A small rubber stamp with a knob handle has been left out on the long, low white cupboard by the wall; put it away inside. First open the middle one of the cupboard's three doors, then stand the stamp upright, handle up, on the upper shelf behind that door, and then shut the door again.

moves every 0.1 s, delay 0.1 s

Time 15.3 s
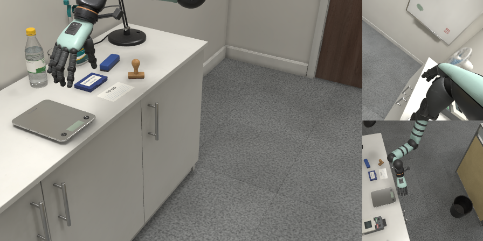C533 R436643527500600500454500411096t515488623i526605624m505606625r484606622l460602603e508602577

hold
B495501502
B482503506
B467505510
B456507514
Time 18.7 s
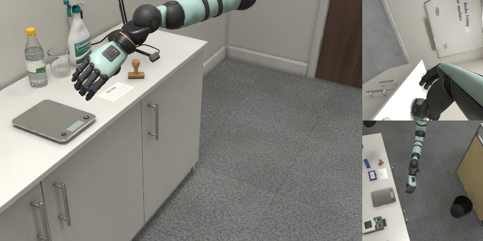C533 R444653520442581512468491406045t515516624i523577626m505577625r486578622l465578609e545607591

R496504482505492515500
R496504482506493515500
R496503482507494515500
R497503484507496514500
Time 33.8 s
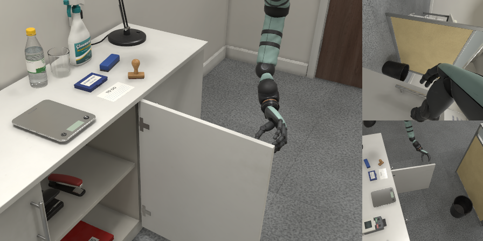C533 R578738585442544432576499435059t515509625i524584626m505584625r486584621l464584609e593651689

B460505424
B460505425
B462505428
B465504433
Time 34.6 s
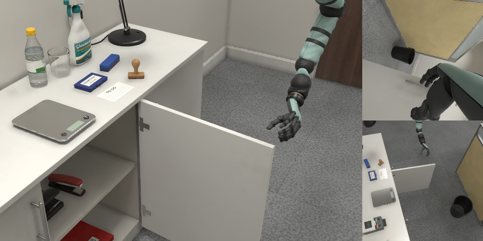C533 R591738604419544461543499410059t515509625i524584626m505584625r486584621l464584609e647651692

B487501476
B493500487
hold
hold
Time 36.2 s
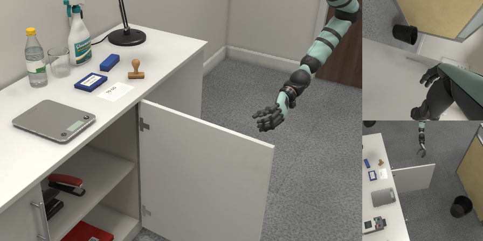C533 R571728607409540488514501401059t515509625i524584626m505584625r486584621l464584609e660653685

R456479504500514502500
R455479505500514503500
R456478504499513502500
R456478506499512502500e496516470
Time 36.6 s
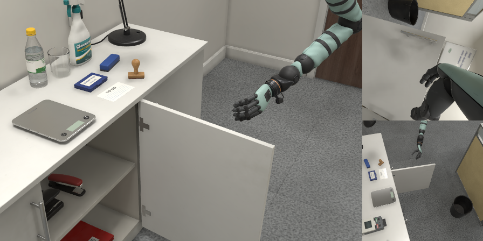C533 R552719610408538507492501400059t515509625i524584626m505584625r486584621l464584609e662658674

R454478509500512502500e490517474
R455477507499512501500e479519489
R453476510499512501500
R453476511498511501500
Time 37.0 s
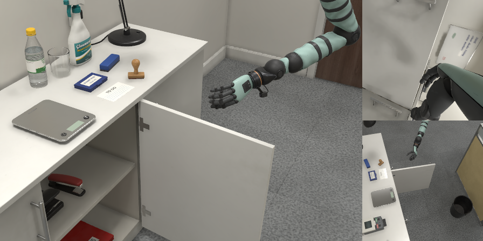C533 R531709614410536523474499403059t515509625i524584626m505584625r486584621l464584609e656666665

R453476511498511500500
R453476512498510499500
R452476514498510499500
R453476514498510498500
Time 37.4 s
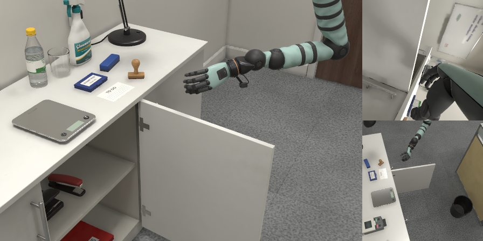C533 R510698620415537537459496409059t515509625i524584626m505584625r486584621l464584609e644675653

R453476514497510497500
R453477516496510496500
R453478518496510494500
R454480519496511491500
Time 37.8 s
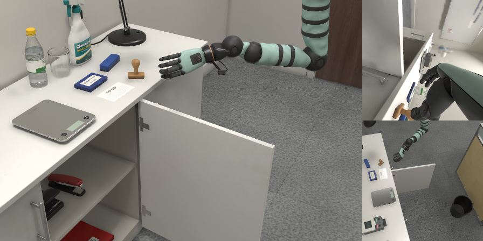C533 R490688627424544547445495417059t515509625i524584626m505584625r486584621l464584609e624682644

R458484518495510489500
R466488516495508489500
R478492512496506492500
R488496506497503495500
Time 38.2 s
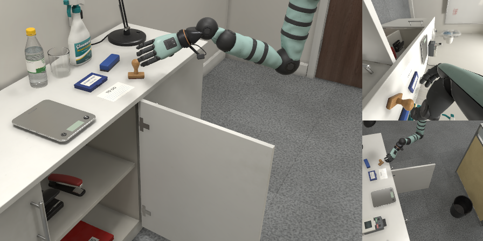C533 R473682634439558553434499425059t515509625i524584626m505584625r486584621l464584609e597684638

R496499502
R499499501500501499500
hold
R500500500500500500500
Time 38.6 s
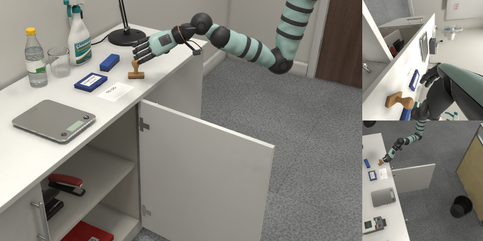C533 R471681635442561554432500427059t515509625i524584626m505584625r486584621l464584609e591683637

hold
hold
R497503503t500501500i500499500m500498500r500498500l500498500
R492508506t500503500m500499500r500496500l501496500
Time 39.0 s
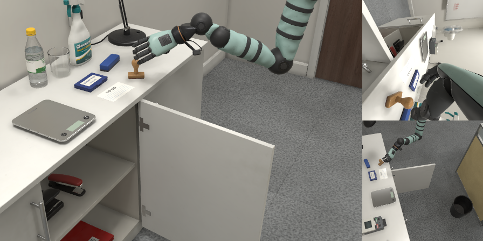C533 R471682636442561554432500427059t515509625i524584626m505584625r486584621l464584609e591683637

R486513512t500507500i500497500m500498500r501494500l501495500
R482517516t500502500i500498500m500497500r500498500
R483517516500501500500t500503500i500495500m500495500r500497500l501496500
R486515513t500503500i500495500m500495500r500497500
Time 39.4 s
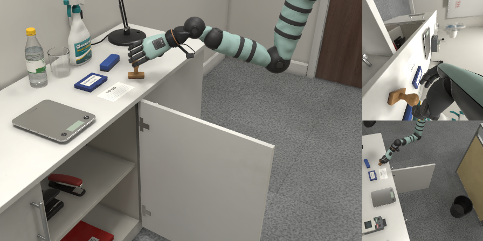C533 R464688641442561554432500427052t515514625i524581626m505581625r486580622l465579609e589683638

R490513509t500501500i500499500m500499500
R492510507t500506499i500498499m500499499
R496505504t500501500i500498500m500499500
Rt500502500i500498500m500499500
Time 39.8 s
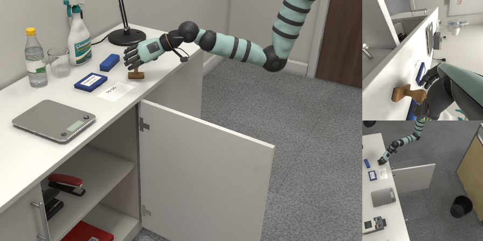C533 R460693645443561554431500427045t515518624i523577625m505578625r487577622l466577609e586682639

Rt500505499i500496500m500498500
Rt500501500i500498500m500499500r500498500l501497500
Rt500504500i500496500m500496500r500495500l501494500
Rt500503500i500495500m500496500l501494500
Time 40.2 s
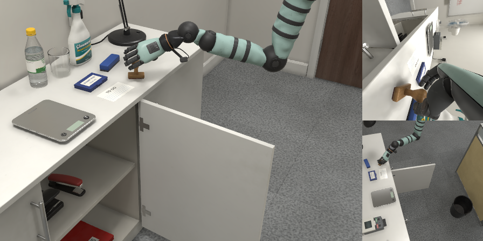C533 R460693645443561554431500427040t515520624i523574625m505576625r487576622l466575609e586682640

Rt500504500m500496500r500495500l501495500
Rt500504500i500495500m500496500r500495500l501495500
Ri500495500m500496500r500495500l501495500
Rt500503500i500495500m500496500r500495500l501496500
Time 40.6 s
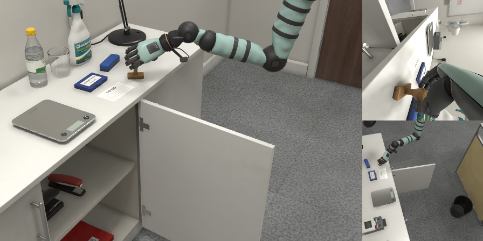C533 R460693645442561554431500427030t515525624i522568625m505571625r487569622l468568609e586682640

Rt500504500i500495500m500496500r500495500l501496500
Rt500499500i500501500m500496500r500495500l501496500
Ri500501500m500496501r500495500l501496500
Rt500502499i500497499m500501500
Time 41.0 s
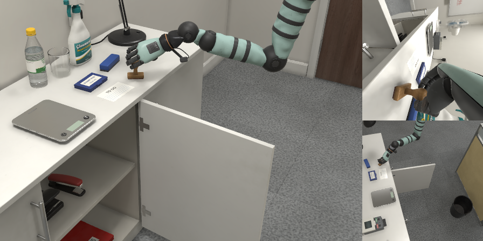C533 R460693645442561554431500427027t515524625i522567626m505566625r488563622l469563609e586682640

Rt500508499i500495499m500500499
Rt501513498i499493499m500499499
hold
R499499500t501508498
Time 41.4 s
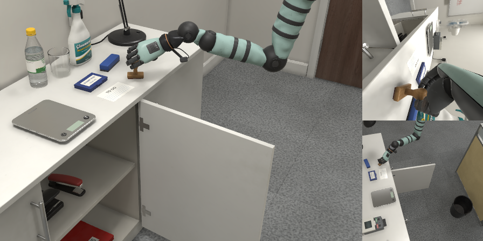C533 R460693645442561554431500427025t515527624i522566626m505567625r488560622l469561609e586682640

R499496500m500497499
R499492500
R500484500
R500478500
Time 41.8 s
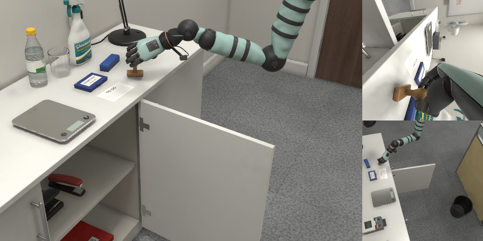C533 R460691645442561554431500427025t515527624i522566626m505567625r488560622l469561609e585682640

R500475500
R500476500
R500482500
R500489500
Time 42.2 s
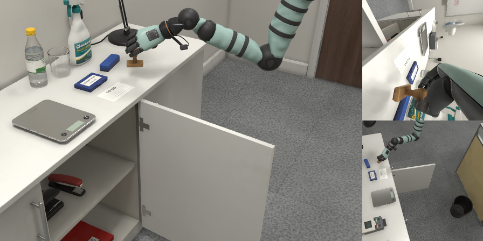C533 R460680645442561554431500427025t515527624i522566626m505567625r488560622l469561609e582681640

R500495500
R500498500
hold
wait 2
B505502503
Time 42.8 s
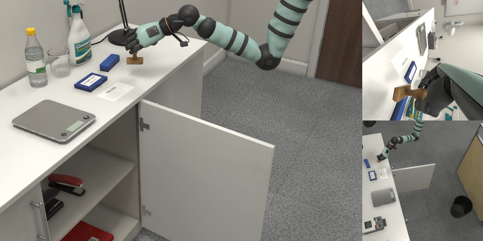C533 R460678645443561554431500427025t515527624i522566626m505567625r488560622l469561609e580681640

B513506507
B522511512
B531515516
B539519520
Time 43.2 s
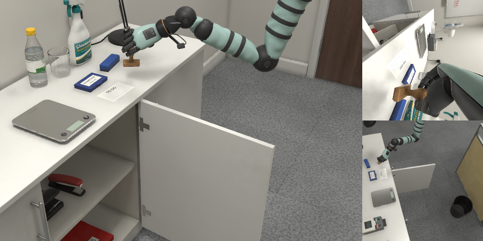C533 R456678639441561553433500426025t515527624i522565626m505567625r488560622l469561609e576681635

B545522524
B550525528
B555527530
R500500499 B558529531
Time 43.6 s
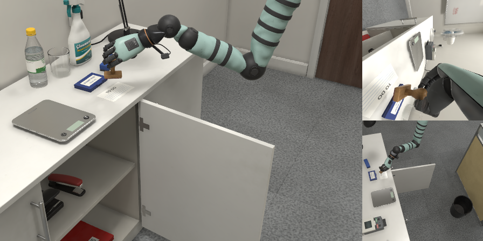C533 R442678612438561549438500421025t515527624i522565626m505567625r488560622l469561609e562681617

B559530532
B559530532
B558529531
B555528530
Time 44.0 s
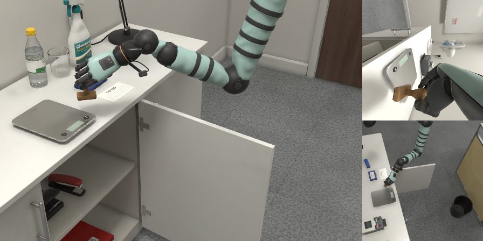C533 R426678574433561542446500416025t515527624i522565626m505567625r488560622l469561609e545681591

B551526528
B546523525
B540519522
B533516518
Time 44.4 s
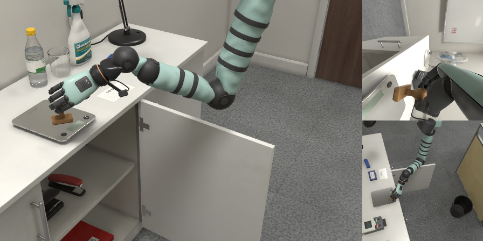C533 R414678539430561536454500411025t515527624i522565626m505567625r488560622l469561609e532681567

B525512514
B516508509
B507503504
hold
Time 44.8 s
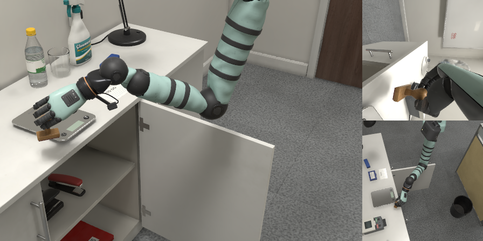C533 R410678521428561533458500409025t515527624i522565626m505567625r488560622l469561609e526681554

hold
hold
hold
Rt502507499i499493498
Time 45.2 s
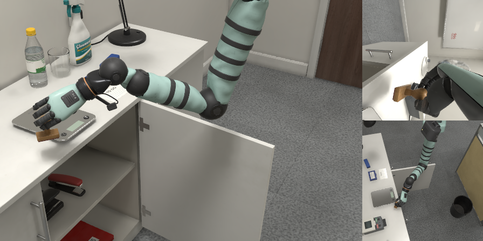C533 R410678521428561533458500409025t515527624i522565626m505567625r488560622l469561609e526681554

hold
hold
R505502497500499500500
R512506494
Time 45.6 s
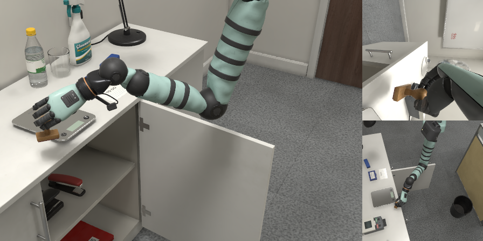C533 R410678521428561533458500409025t516526625i522565626m505566625r488560622l469561609e526681554

R523511490500497500500
R532517487500496500500
R538522487500496500500
R540527488500496500500
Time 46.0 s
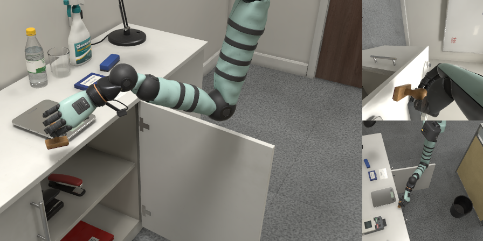C533 R419683517427561530462500408025t516526625i522565626m505566625r488560622l469561609e534683556

R537534493
R533539500
R526543507500501500500
R520545513500503499500
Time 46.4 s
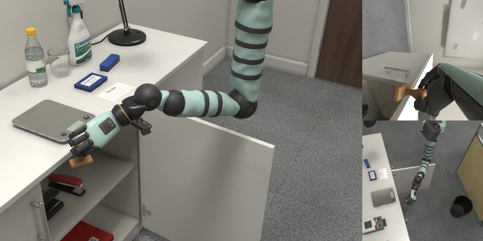C533 R436697514426561528465500406025t516526625i522565626m505566625r488560622l469561609e551684563

R513546519500505499500
R509545522500507500500t500509498m500499500
R505544526500509500500
R501543529500510500500
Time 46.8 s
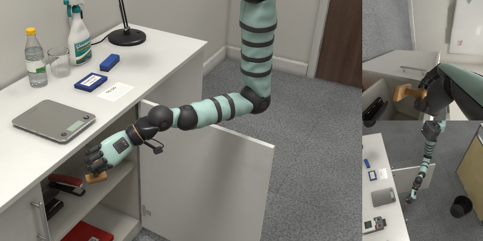C533 R442718522428562533458500409025t515526624i522565626m505566625r488560622l469561609e561683569

R497540532500511500500
R495537533500512500500
R492534536500513500500t502509498m500498499
R489531539500514500500t502511498i499492498m500497499
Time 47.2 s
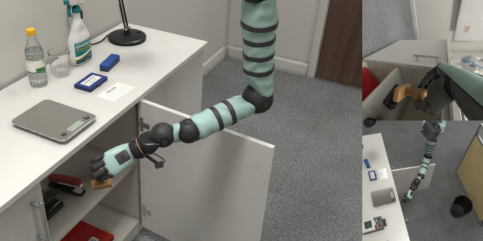C533 R442736536435562544443500417025t514526624i522565626m505567625r488560622l469561609e562683569

R486527540500515500500
R485524542501515500500i499492497
R485521543500514500500
R486521545500513500500
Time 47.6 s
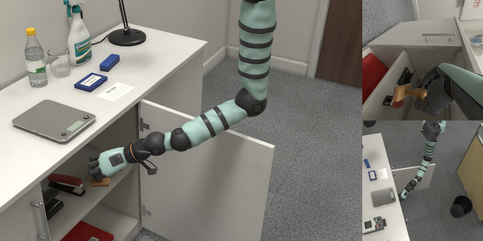C533 R436748555446561558427500432024t515527625i522565626m505566625r488560622l469561609e556684564

R487520545500513500500
R489519545500512500500
R491519544500510500500
R494519542501509499500
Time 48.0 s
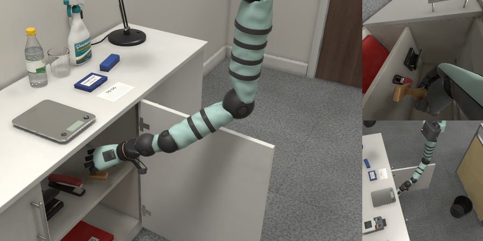C533 R431757576459562567415499448024t515526625i522565625m505566625r488560622l469561609e546684562

R495519538501507500500
R495520532500504500500
R495520525
R494518518500501499500
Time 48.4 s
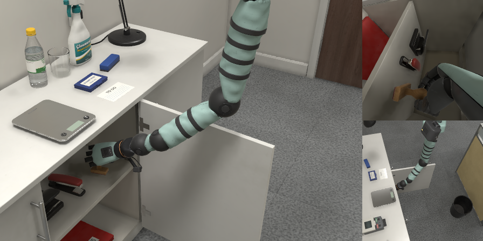C533 R429766593466561571410500457024t515526625i522565625m505566625r488560622l469561609e535683563

R494515511499500499500t501509498i499493498m500498499
R496513506t501508498
R498511504t501507498i500494498
R499508502i500494499
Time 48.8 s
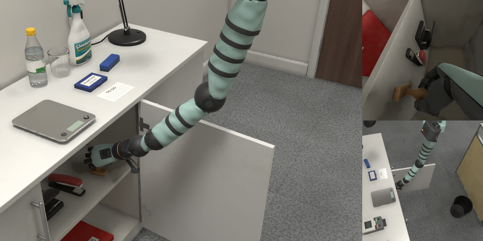C533 R426774599467562571410501457024t515526625i522565625m505566625r488560622l469561609e524681565

R499506500m500499500
R500505500
R500503500
Rt502509498m500498499
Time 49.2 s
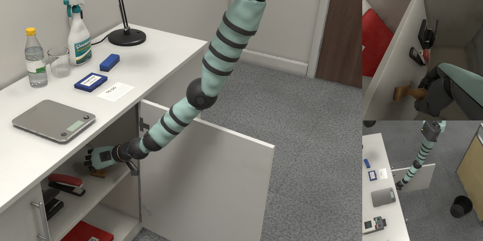C533 R426776599467562571410500457025t514526624i522564625m505566625r488560622l469561609e519679566

Rt502510498i500494498
Rt502512498i499493498
Rt502509499i500495499
Rt501503500i500498500m500499500
Rt500499500i500501500m500501500
Rr500501500l500501500
Rt500499500i500501500m500501500r500502500l500502500
Rt500499500i500501500m500501500r500502500
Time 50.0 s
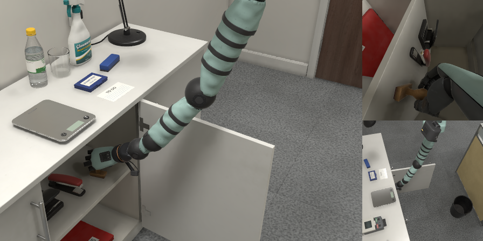C533 R426777599467562571410501457026t515525625i522565626m505567625r488561622l469561609e518679566

Rt500497500i500503500m500503500r500504500l499503500
Rt500496499i500504500m500504500r500504500l499504500
Rt500497500i501505500m500503500r499506500l499506500
Rt500499500r499508500l498508500
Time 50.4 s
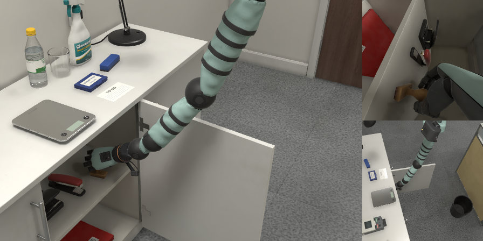C533 R426777599467562571410501457033t515522624i522569626m505571625r488565622l468565609e518679566

hold
R500498498t501497500i500504500m500504500r499507500l498507500
R501495495t501494500i501507500m500507500r499507500l498508500
R503491490501499499500l499506500
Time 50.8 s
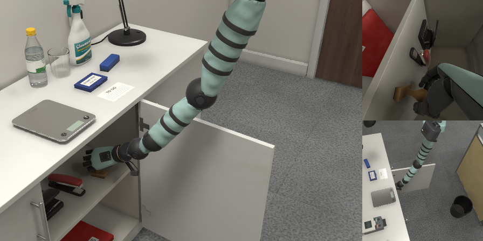C533 R426776599467562571410501457039t515520624i523573626m505574625r487574622l466574609e519679566

R505486485
R507481479501499498500
R508477472501497496500
R509476465501494494500
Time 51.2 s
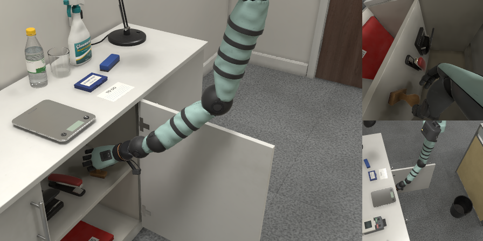C533 R429769591468563571411504456048t515516624i523578626m505578625r486578622l465579609e531682563

R511475459501492493500
R515475458501491493500
R518475459501489494500
R522474462500488496500
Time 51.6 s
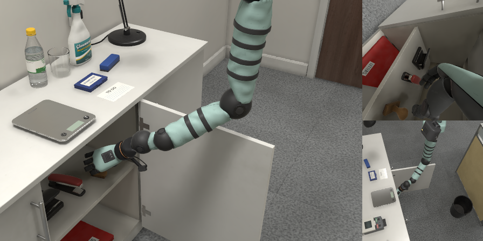C533 R435758573465565568418514445048t515515624i523578626m505579625r486578622l465579609e545684562

R524472465499487498500
R526470469499486501500
R527467472499487503500
R526463478499488505500
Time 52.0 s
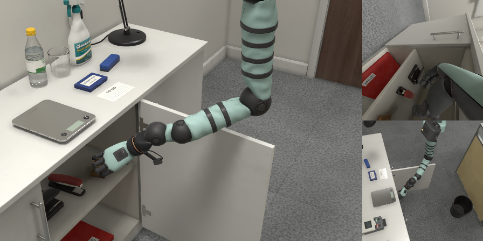C533 R445745557453566559431514429048t515515624i523578626m505579625r486578622l465579609e561684566

R523459485499489507500
R517454494499492508500
R511451501498496508500
R504451508498499508500
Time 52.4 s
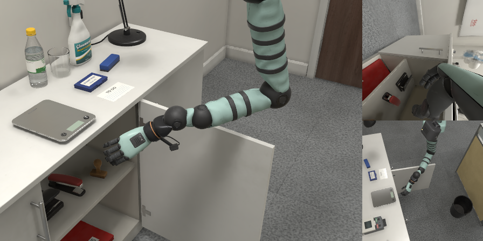C533 R454726552439561550441507420048t515515624i523578626m505579625r486578622l465579609e576680572

R499453515499502507500
R496458518500504506500
R494464518500504505500
R496474515500504503500
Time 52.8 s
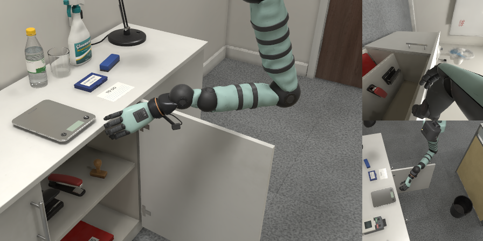C533 R454706558435556551438499421048t515515624i523578626m505579625r486578622l465579609e583678570

R498485509500503502500
R499493504
hold
hold
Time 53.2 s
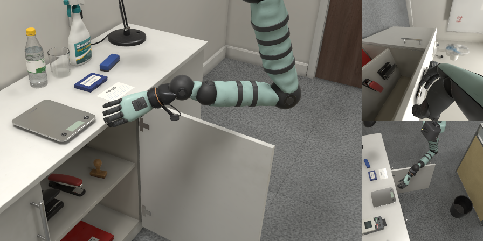C533 R453700561435555553436498423048t515515624i523578626m505579625r486578622l465579609e583678568

hold
B497501498
B490505491
B480510481
R503501501 B469515472
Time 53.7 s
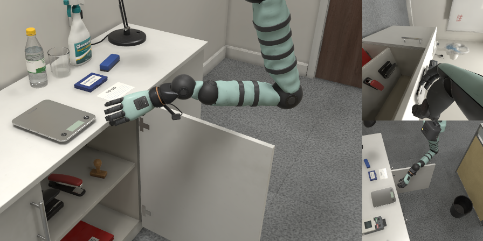C533 R455700564436554554434498425048t515515624i523578626m505579625r486578622l465579609e585678568

B460520464
B454524458
B449527453
B445529449
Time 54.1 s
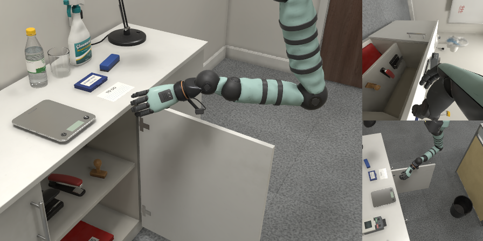C533 R477700579443555561426498433048t515515624i523578626m505579625r486578622l465579609e604678568

B443530447
B444530448
B447528451
B451526455
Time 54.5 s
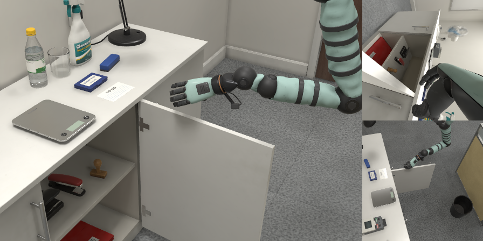C533 R509700594453555570416498445048t515515624i523578626m505579625r486578622l465579609e632678563

B457522460
B465518467
B475513476
B485508486
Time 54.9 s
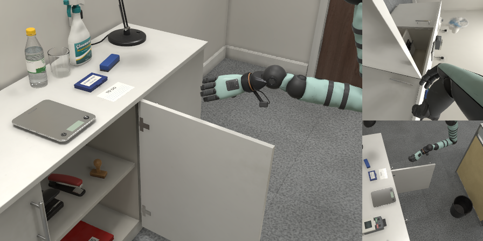C533 R533700602462555574411498455048t515515624i523578626m505579625r486578622l465579609e653678556

hold
hold
hold
hold
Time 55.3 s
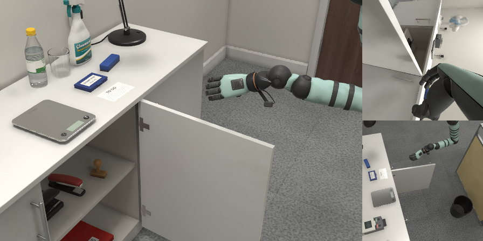C533 R535700603463554575410498457048t515515624i523578626m505579625r486578622l465579609e657678555

hold
hold
R500501501
R500506503
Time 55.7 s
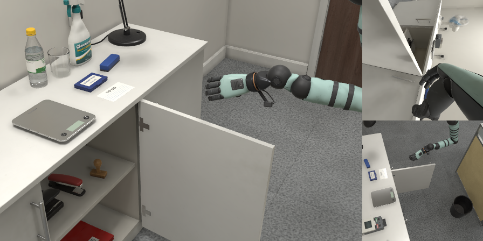C533 R535700603463554575410498457048t515515624i523578626m505579625r486578622l465579609e657678555

R499512507501500499500
R498523514502501499500
R499534518502500498500
R502544517502499498500
